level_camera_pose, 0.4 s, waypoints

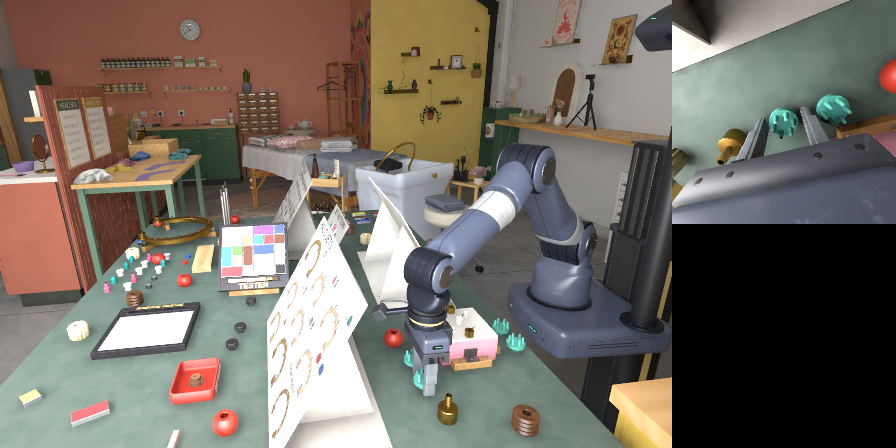R 152 528 656, 0 100 0, -14 0 99, 48. Base. Camera 547, -1 31 95, 100 3 0
R538632414500600500486500599048 B500500500

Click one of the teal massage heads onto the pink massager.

R538632414500600500486500599002
